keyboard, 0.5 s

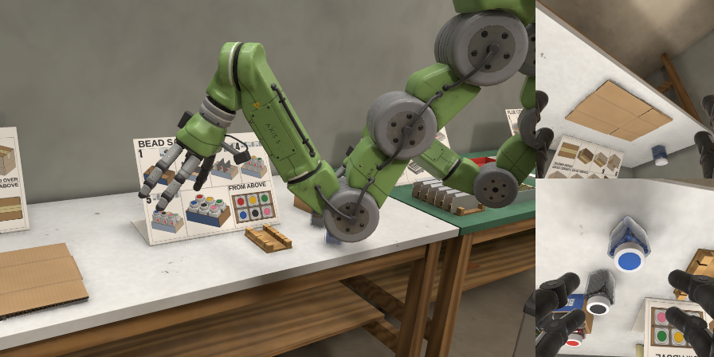R 247 440 1291, -25 92 29, -75 0 -66, 75, tips 19 -46 146, 18 46 147, -18 45 146, -18 -45 146. L -151 292 830, -46 89 6, -27 -8 -96, 126, tips 18 74 147, 18 -74 147, -18 -74 147, -18 74 147. Base. Camera 594, 2 30 95, 100 -7 0

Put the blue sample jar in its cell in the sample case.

R> a2 f1 s6 q1 x4 thumb 0 3 0 index 0 -3 0 middle 0 -3 0 ring 0 3 0
